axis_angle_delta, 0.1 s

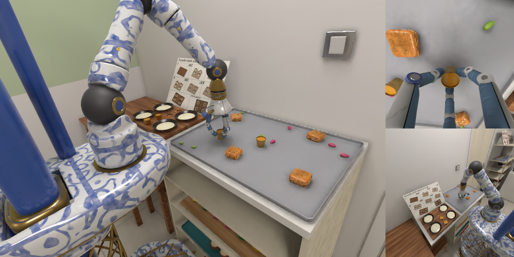R 447 -59 49, 1 -1 -100, 34 94 0, 28, tips 0 -21 147, 20 13 147, -18 10 146. Base. Camera -90 -569 460, 54 70 -46, 75 -65 -11

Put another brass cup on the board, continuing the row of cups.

position: 0.1 3.4 2.2; rotation: -0.27 0.78 0.56 0.1; gripper: 1.3; thumb: 0.0 0.5 -0.2; index: -0.7 -0.5 -0.3; middle: 0.6 -0.3 -0.2
base: 0.0 0.0 0.0
